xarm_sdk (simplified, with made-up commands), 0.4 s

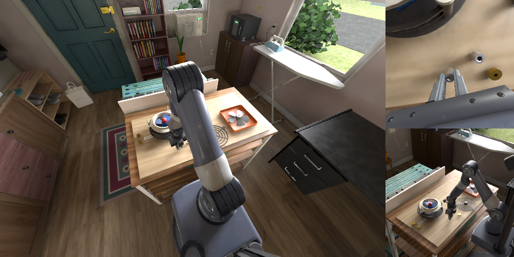R 440 47 56, 0 0 -100, 12 -99 0, 19. Base. Head -22 52. Camera 11 126 796, 57 -23 -79, -37 -93 0
arm.set_servo_cartesian([439.8, 47.3, 56.2, 179.8, 0.1, 6.8])
arm.set_gripper_position(147)
base.move(0.0, 0.0, 0.0)
head.move(-21.9, 52.0)

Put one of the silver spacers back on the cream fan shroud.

arm.set_servo_cartesian([440.0, 47.7, 112.7, 179.8, 0.1, 6.8])
arm.set_gripper_position(122)
head.move(-21.8, 51.8)
